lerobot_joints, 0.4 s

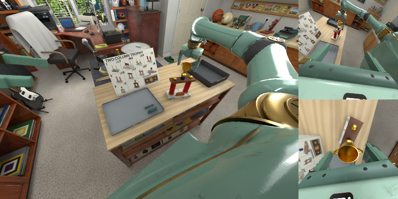R joints 98 74 -92 70 127 -111 -69, 448 -580 270, 1 1 -100, -98 -18 -2, 104. L joints 75 38 -43 101 -81 87 -55, 429 57 487, -17 -91 -37, -98 12 15, 110. Torso joints 405. Camera 108 -45 618, 54 -38 -76, -58 -82 0
{"right_j1.pos": 97.6, "right_j2.pos": 74.1, "right_j3.pos": -91.9, "right_j4.pos": 70.1, "right_j5.pos": 127.1, "right_j6.pos": -110.7, "right_j7.pos": -68.6, "right_grip.pos": 95, "left_j1.pos": 74.6, "left_j2.pos": 37.8, "left_j3.pos": -42.8, "left_j4.pos": 100.5, "left_j5.pos": -80.7, "left_j6.pos": 87.3, "left_j7.pos": -54.7, "left_grip.pos": 100, "t1.pos": 404.7}

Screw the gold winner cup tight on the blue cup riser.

{"right_j1.pos": 92.5, "right_j2.pos": 74.0, "right_j3.pos": -84.9, "right_j4.pos": 70.1, "right_j5.pos": 125.9, "right_j6.pos": -113.1, "right_j7.pos": -115.2, "right_grip.pos": 95, "left_j1.pos": 74.6, "left_j2.pos": 37.8, "left_j3.pos": -42.8, "left_j4.pos": 100.5, "left_j5.pos": -80.7, "left_j6.pos": 87.3, "left_j7.pos": -54.7, "left_grip.pos": 100, "t1.pos": 404.7}
